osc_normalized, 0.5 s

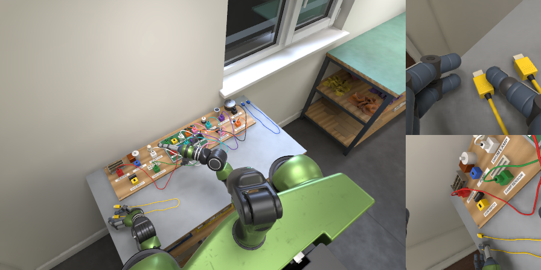R 563 -69 1026, 68 37 -63, -45 -47 -76, 126, tips 0 -75 146, 12 74 146, -12 74 146. L 535 287 829, 64 64 -43, 61 -76 -24, 24, tips 0 21 146, 12 -21 147, -12 -20 147. Base. Camera -48 159 1995, 51 -33 -79, -56 -83 -2

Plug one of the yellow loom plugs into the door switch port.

[0.000, 0.000, 0.000, 0.000, 0.000, 0.000, -1.00, 0.000, 0.000, 0.000, 0.000, 0.000, 0.000, 0.000, 0.000, 0.000, 0.238, -0.188, 0.077, 0.000, 0.000, 0.000, 0.62, 0.000, 0.000, 0.000, 0.000, 0.000, 0.000, 0.000, 0.000, 0.000, 0.000, 0.000, 0.000]
